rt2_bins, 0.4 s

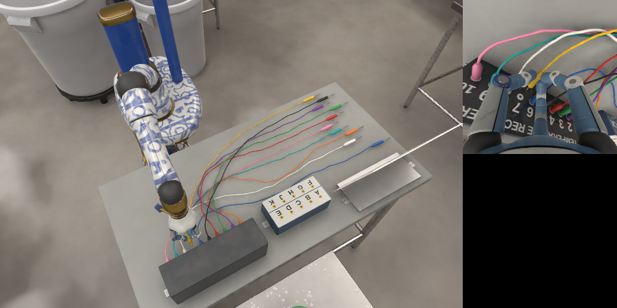R 646 -105 932, 16 0 -99, -9 100 -2, 5, tips 0 -14 146, 7 6 144, -5 6 143. Base. Camera 1084 -131 2007, -51 24 -83, 47 88 -4

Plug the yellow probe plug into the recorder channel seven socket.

0 139 128 127 128 127 133 234 128 128 128 130 128 129 126 127 129 128 128 128
